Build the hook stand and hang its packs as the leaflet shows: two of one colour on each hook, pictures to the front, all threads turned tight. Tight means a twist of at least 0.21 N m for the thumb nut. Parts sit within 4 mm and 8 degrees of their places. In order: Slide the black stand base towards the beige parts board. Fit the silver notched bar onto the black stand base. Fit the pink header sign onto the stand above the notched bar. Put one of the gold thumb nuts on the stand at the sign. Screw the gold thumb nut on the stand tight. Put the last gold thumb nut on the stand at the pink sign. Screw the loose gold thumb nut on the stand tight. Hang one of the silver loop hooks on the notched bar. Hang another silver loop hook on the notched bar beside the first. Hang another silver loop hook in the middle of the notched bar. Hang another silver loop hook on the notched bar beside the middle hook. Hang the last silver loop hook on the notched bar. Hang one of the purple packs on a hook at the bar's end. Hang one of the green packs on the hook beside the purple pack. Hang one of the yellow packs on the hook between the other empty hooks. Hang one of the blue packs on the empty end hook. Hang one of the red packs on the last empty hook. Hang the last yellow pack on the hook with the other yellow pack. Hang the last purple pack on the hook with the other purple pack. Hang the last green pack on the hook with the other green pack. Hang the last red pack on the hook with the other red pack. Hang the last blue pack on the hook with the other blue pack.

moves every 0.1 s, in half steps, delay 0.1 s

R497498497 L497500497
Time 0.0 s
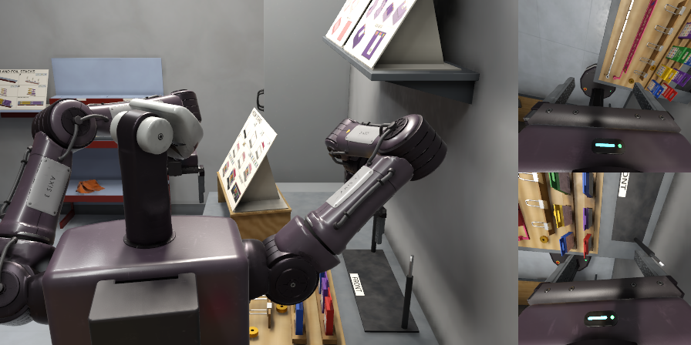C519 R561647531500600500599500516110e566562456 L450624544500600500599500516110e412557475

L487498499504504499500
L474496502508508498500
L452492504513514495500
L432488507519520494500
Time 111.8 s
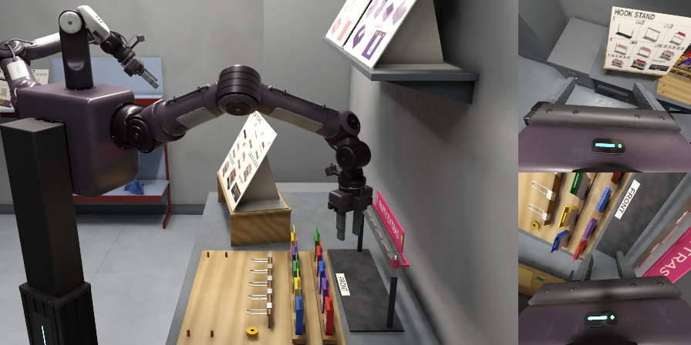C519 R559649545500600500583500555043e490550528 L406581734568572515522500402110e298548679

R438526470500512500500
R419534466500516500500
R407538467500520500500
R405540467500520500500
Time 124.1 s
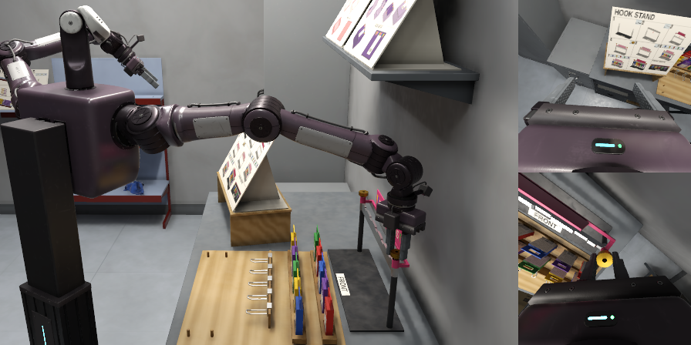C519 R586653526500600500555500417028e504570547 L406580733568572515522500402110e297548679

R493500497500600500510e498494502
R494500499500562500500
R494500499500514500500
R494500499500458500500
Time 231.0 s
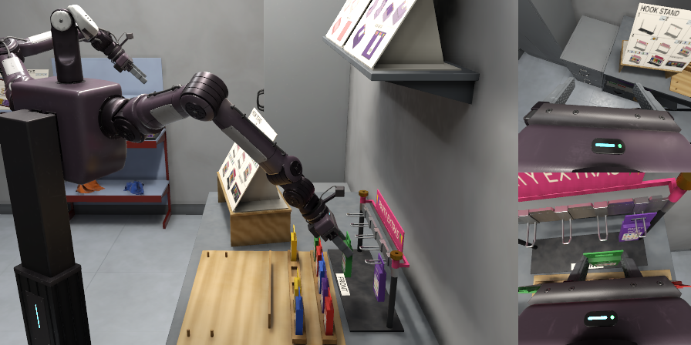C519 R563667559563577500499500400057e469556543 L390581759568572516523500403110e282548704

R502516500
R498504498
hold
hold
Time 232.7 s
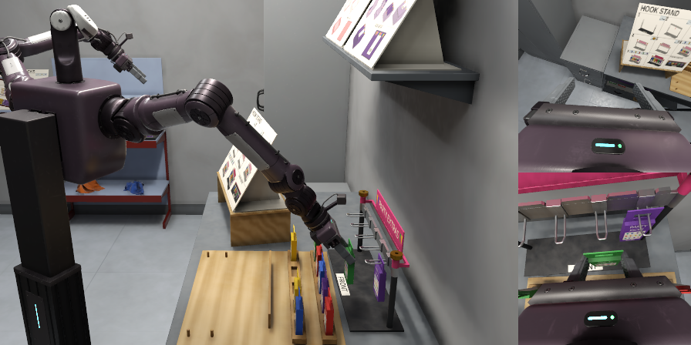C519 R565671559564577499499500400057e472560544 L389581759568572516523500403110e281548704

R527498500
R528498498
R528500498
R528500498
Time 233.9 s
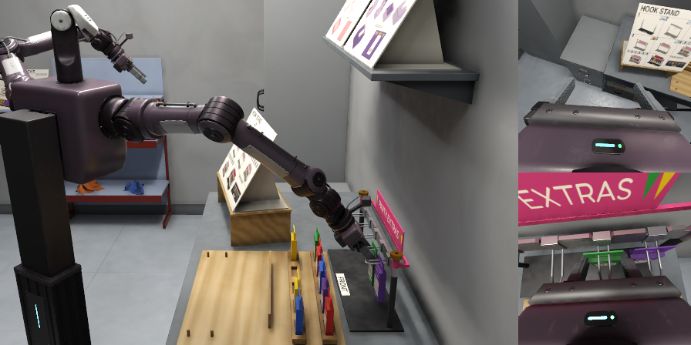C519 R581672559565576499499499400057e478571548 L389581759568572516523500403110e281548704

R496498499500500500506
hold
hold
hold
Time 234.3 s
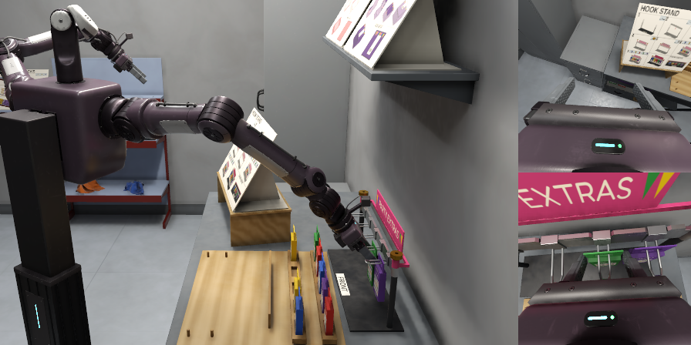C519 R581672559565576499499499400064e478571548 L389581759568572516523500403110e281548704

hold
R496494499
R488480501
R480462500
R469446499
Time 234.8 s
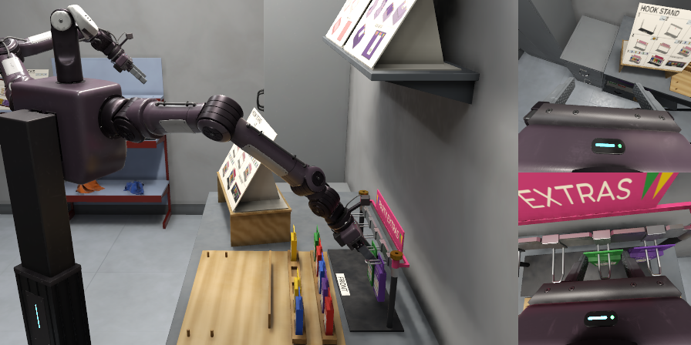C519 R580671559565576499500499400063e477569547 L390581759568572516523500403110e281548704

R462440502502500500511
R457448509
R453464520
R441482541e481466496
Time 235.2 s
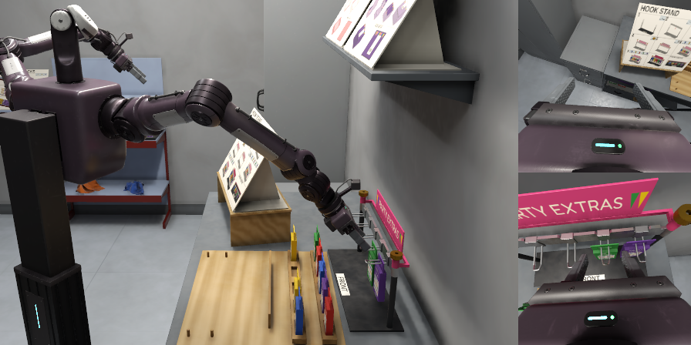C519 R573660560565576499499500400063e471559543 L389580759568572516523500403110e281548704

R429494558
R421502568
R420506573
R422516574500502500500
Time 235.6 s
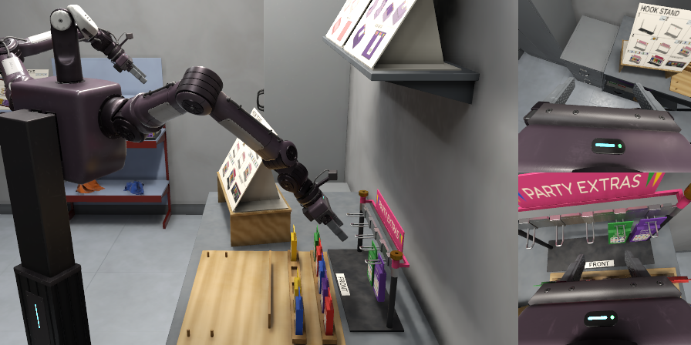C519 R560658569565576500499500400074e466552542 L390581759568572516523500403110e282548704

R426524575
R429526579500502502500
R431528578
R431530578
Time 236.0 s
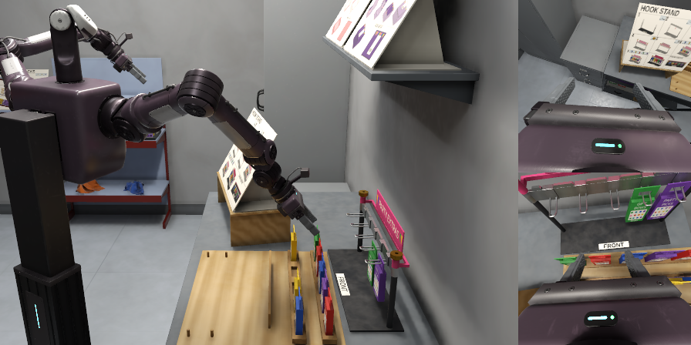C519 R541662588565576499498500400074e468555542 L389581759568572516523500403110e281548704

R431530576
R434532574500502500500
R441534568
R456528552
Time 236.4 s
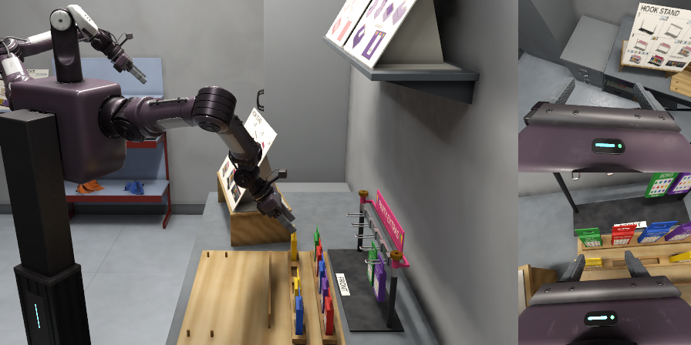C519 R526669605564576498497500400074e476566546 L389581759568572516523500403110e281548704

R470520533
R485510516
R495504503
hold
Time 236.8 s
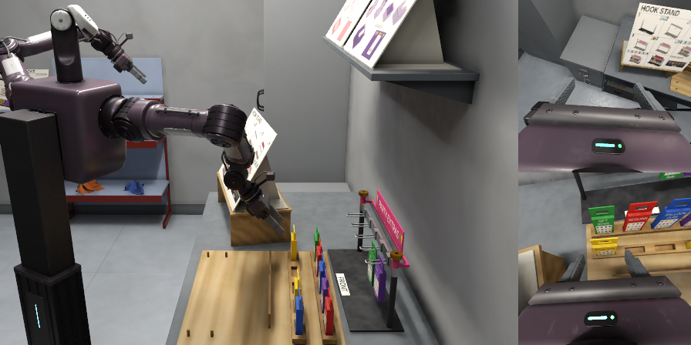C519 R520674614565576498497500400074e481576551 L389581759568572516523500403110e281548704

hold
R498498498
hold
hold
hold
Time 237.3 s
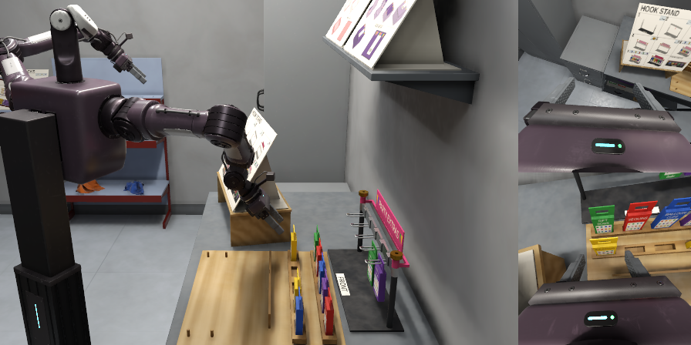C519 R520674614564576498497500400074e481576551 L389581759568572516523500403110e281548704

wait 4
R500500498
hold
hold
R498500498
hold
R500500498
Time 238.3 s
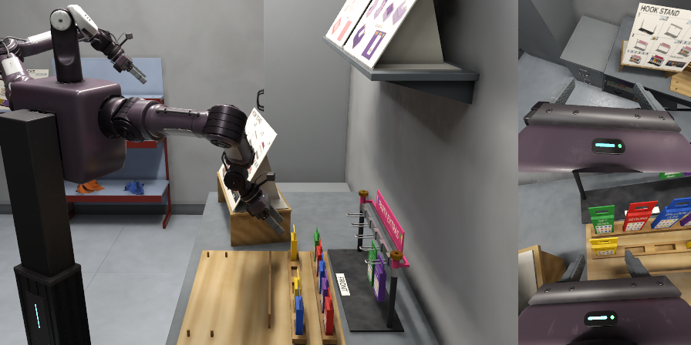C519 R520675614564576498497500400074e481576551 L389581759568572516523500403110e281548704

R512512497
R524526497
R532538497
R536542496
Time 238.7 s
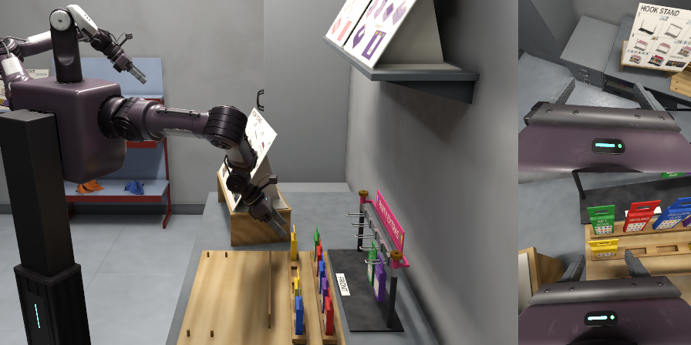C519 R523678614564576498497500400074e481577552 L389581759568572516523500403110e281548704

R530534498
R520520498
R506510499
hold
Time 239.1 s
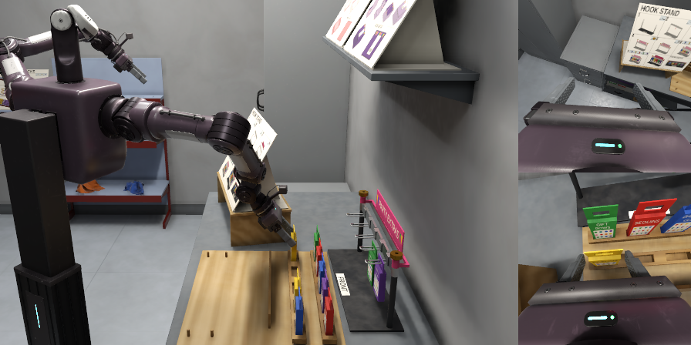C519 R530686613564577498497500400074e482581554 L390581759568572516523500403110e281548704

hold
R498496498500500500480
hold
R500498500
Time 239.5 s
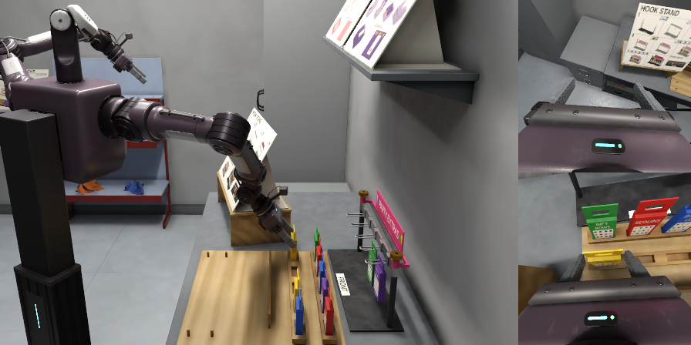C519 R530686613564577498497500400074e482581554 L389581759568572516523500403110e281548704

hold
hold
R498498498
hold
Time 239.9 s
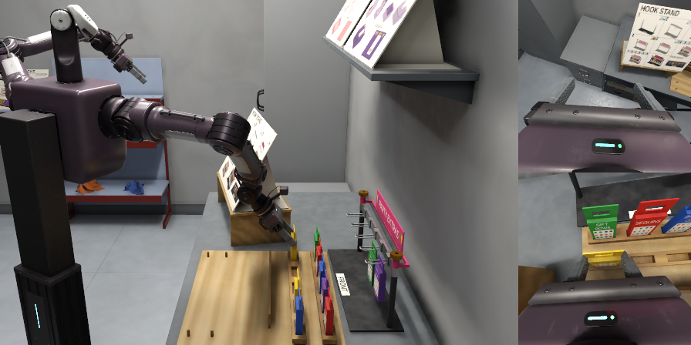C519 R530686614564577498497500400058e482581554 L389581759568572516523500403110e281548704

hold
R498482498
R500460498
R503436493
R509418486
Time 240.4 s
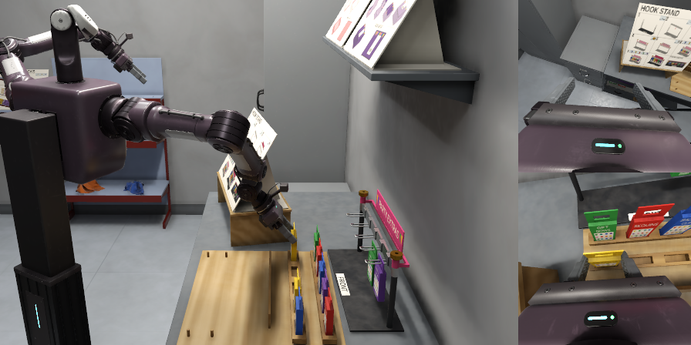C519 R530682614564577498497500400057e482579553 L390581759568572516523500403110e281548704

R520408481
R529408475500498500500
R541416471
R554426466
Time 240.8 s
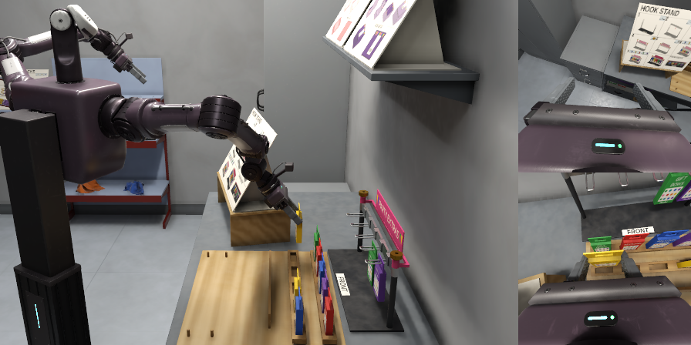C519 R535663610564577499498500400057e477568547 L389581759568572516523500403110e281548704

R568450463
R577478461500498500500
R578514465
R569546469
